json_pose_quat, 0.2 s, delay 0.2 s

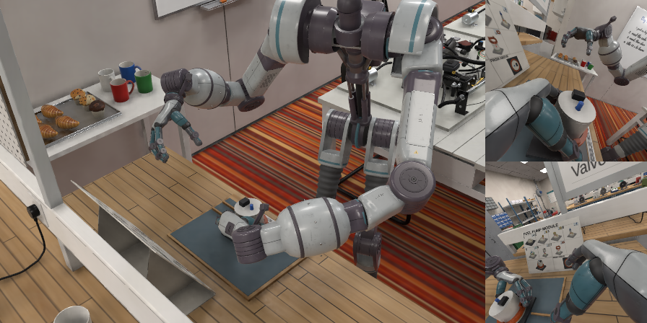R 452 -424 207, 34 68 -65, 89 -45 0, 103, tips 21 -4 153, 30 120 154, 6 119 154. L 553 -143 64, -79 4 -61, 5 100 1, 111, tips 22 7 154, 30 -128 154, 7 -121 155. Camera 1674 485 1175, -72 -40 -57, -44 89 -7
{"right": {"position": [0.452, -0.424, 0.207], "rotation": [0.221, -0.773, -0.475, -0.358], "gripper": 0.103, "thumb": [0.021, -0.004, 0.153], "index": [0.030, 0.120, 0.154], "middle": [0.006, 0.119, 0.154]}, "left": {"position": [0.553, -0.143, 0.064], "rotation": [0.440, -0.020, -0.898, -0.015], "gripper": 0.111, "thumb": [0.022, 0.007, 0.154], "index": [0.030, -0.128, 0.154], "middle": [0.007, -0.121, 0.155]}}

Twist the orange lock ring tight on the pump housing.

{"right": {"position": [0.452, -0.424, 0.206], "rotation": [0.221, -0.773, -0.475, -0.357], "thumb": [0.022, -0.004, 0.153], "middle": [0.006, 0.120, 0.154]}, "left": {"position": [0.552, -0.142, 0.064], "rotation": [0.440, -0.021, -0.898, -0.017], "gripper": 0.119, "thumb": [0.021, 0.021, 0.148], "index": [0.030, -0.142, 0.146], "middle": [0.006, -0.139, 0.151]}}
